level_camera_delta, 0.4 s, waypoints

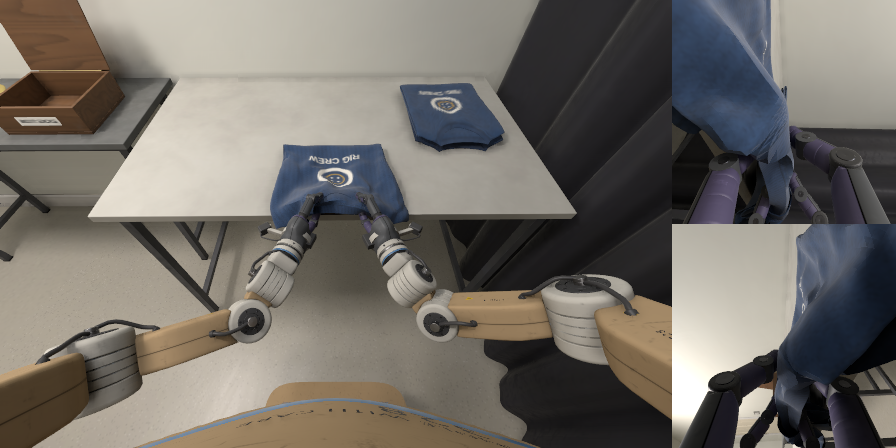R 57 494 442, -35 7 94, 0 100 -8, 0, tips 0 -7 148, 0 10 148. L -40 494 442, 34 8 94, 0 -100 8, 1, tips 0 8 147, 0 -9 148. Base. Head 0 53. Camera 566, 0 80 60, 100 0 0

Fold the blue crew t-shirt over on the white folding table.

R500490502499500500499t500534477i500453463 L500491502500500500499t500467477i500546464
